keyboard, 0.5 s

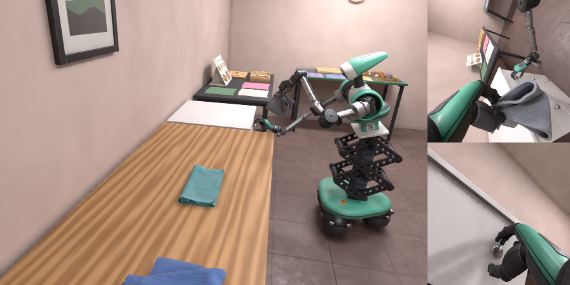R 377 869 2438, -92 33 19, -32 -94 9, 49, tips 15 15 124, 23 79 126, 7 79 125, -10 40 66, -21 39 60. L 473 527 2098, -55 83 6, -12 -1 -99, 8, tips 14 -32 124, 24 -55 125, 6 -55 124, -11 -43 56, -22 -42 51. Base. Camera 1540, 1 39 92, 100 -3 0

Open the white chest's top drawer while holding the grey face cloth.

R> a3 r1 w1 x5 thumb 0 4 0 index 0 -4 0 middle 0 -4 0 L> x8
